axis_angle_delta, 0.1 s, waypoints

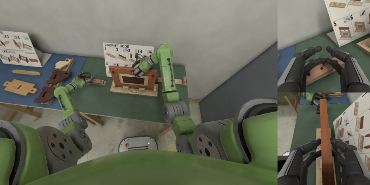R 564 -10 242, 16 64 -76, 97 -23 1, 16, tips 19 -11 144, 18 21 148, -18 21 147, -18 -11 144. L 666 364 100, 82 -41 -39, -53 -81 -25, 10, tips 19 13 146, 18 -13 147, -18 -12 144, -18 12 144. Base. Head -5 62. Camera 97 -4 815, 47 -4 -88, -8 -100 0

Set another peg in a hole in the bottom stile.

right position: -0.1 0.0 -0.4; rotation: -0.09 0.98 0.16 0.6; gripper: 0.0; thumb: 0.0 2.2 -1.3; index: 0.0 -3.7 -1.9; middle: 0.0 -3.7 -1.8; ring: -0.1 3.0 -1.9
left position: -0.3 -0.9 -0.2; rotation: 0.58 -0.53 -0.62 5.5; gripper: 1.1; thumb: 0.0 0.0 0.0; index: 0.0 0.0 0.0; middle: 0.0 1.2 -0.5; ring: 0.0 -1.2 -0.6
base: 0.0 0.0 0.0
head: 0.8 0.0
